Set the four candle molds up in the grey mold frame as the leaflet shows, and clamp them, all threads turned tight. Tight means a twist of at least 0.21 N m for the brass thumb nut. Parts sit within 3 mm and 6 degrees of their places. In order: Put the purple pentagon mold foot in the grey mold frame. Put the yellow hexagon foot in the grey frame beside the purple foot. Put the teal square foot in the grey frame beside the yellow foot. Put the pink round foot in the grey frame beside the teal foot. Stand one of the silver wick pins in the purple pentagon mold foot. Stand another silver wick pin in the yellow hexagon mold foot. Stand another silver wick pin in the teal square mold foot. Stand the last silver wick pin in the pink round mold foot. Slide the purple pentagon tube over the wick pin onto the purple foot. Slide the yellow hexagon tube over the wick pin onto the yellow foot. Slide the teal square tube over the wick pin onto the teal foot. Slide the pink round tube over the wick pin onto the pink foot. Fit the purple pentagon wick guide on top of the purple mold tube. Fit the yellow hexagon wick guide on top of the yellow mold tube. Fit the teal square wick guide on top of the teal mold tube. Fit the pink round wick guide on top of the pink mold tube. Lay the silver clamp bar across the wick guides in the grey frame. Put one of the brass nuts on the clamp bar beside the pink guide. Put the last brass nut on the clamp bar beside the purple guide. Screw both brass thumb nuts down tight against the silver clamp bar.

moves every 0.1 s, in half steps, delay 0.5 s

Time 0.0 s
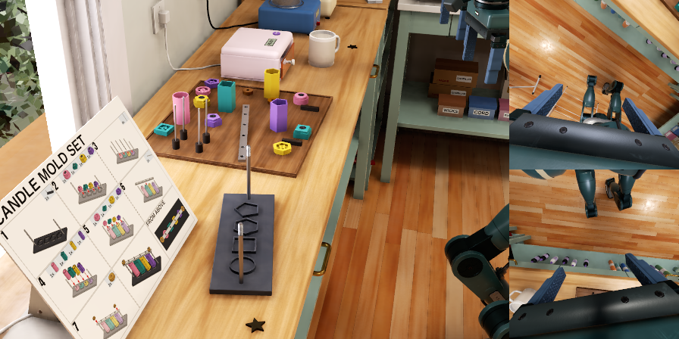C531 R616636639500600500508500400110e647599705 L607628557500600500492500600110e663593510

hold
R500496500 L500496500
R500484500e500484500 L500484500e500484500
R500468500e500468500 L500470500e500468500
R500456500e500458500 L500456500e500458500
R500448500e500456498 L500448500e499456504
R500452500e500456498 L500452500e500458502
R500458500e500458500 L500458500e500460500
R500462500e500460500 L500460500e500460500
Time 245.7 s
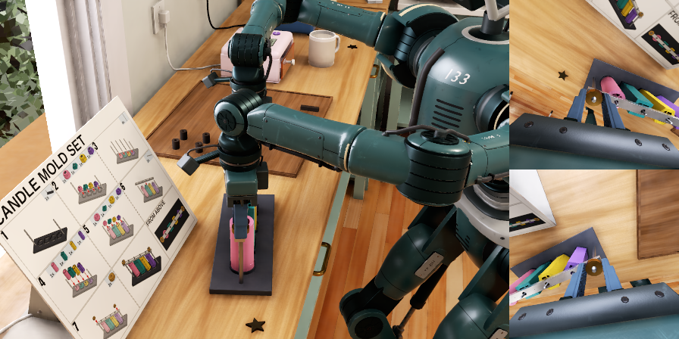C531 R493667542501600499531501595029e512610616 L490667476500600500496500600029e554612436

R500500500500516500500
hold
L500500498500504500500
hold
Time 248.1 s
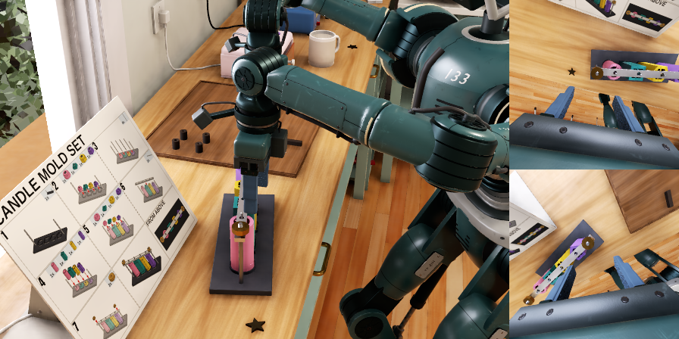C531 R505647539500600499555501583070e515598614 L501647472499600500523500597070e563603429

hold
hold
hold
hold
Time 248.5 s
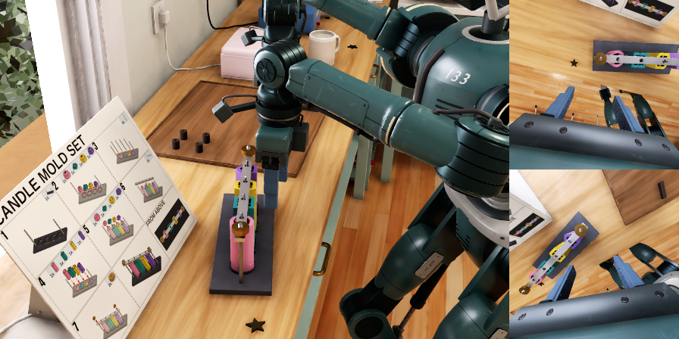C531 R508646539500600499555501583070e515597613 L504645472500600500523500597070e565603428

hold
hold
hold
hold
hold
hold
L500500498
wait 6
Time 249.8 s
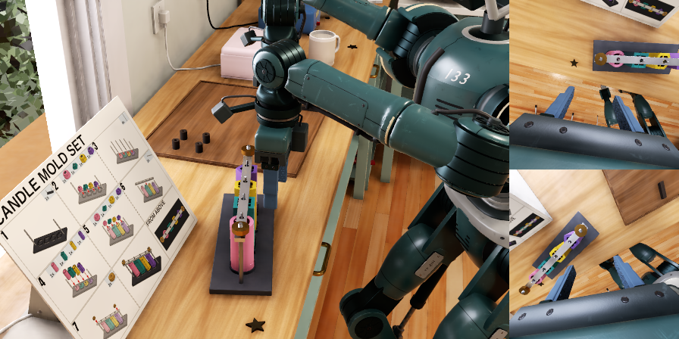C531 R508646539500600499555500583070e515597613 L504645472500600500523500597070e565603428

done
